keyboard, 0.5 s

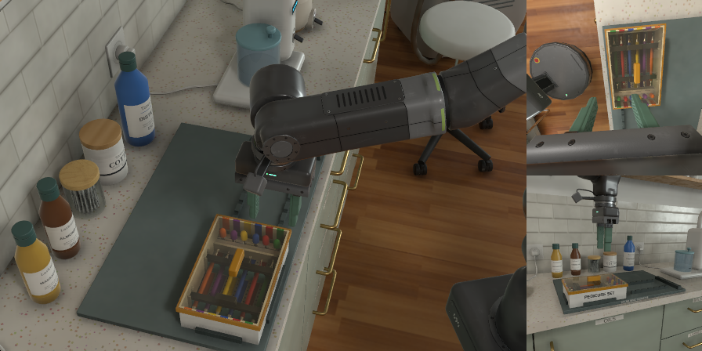R 18 799 726, -1 100 -1, -96 -1 26, 52. Base. Camera 1007, 0 70 71, 100 0 0

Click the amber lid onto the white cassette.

> d5 r5 s1 z9
